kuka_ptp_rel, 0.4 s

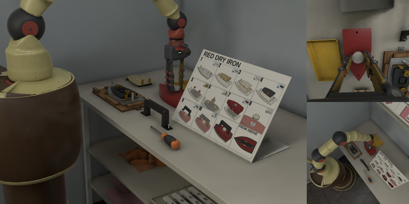R joints 16 28 33 82 0 37 -96, 620 -163 72, 0 0 -100, -99 17 0, 40. Torso joints 252. Base. Camera -667 -1412 701, 63 68 -37, 74 -68 1

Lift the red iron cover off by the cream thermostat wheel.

PTP_REL {A1 0.05, A2 0.12, A3 -0.01, A4 -0.09, A5 -0.02, A6 0.01, A7 -0.05}
GRIP(55.8)
